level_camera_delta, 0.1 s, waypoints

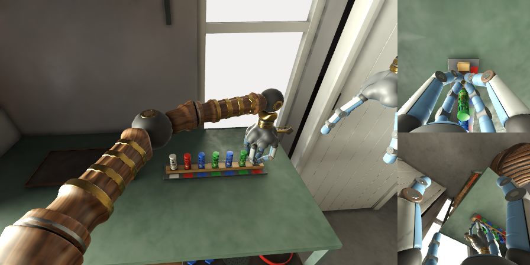R 494 346 456, 0 100 0, -99 0 10, 195, tips 0 -110 179, 109 0 179, 0 109 179, -109 0 179. L 249 598 594, 0 100 0, 75 0 -66, 12, tips 0 15 178, 16 0 178, 0 -17 178, -16 0 179. Base. Camera 657, 0 61 79, 100 0 0

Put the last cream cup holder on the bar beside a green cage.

R500500500500500500500t500500500m500500500r500500500 L500500500500500500488t500492495i486500492m501513493r515499491 B499500500
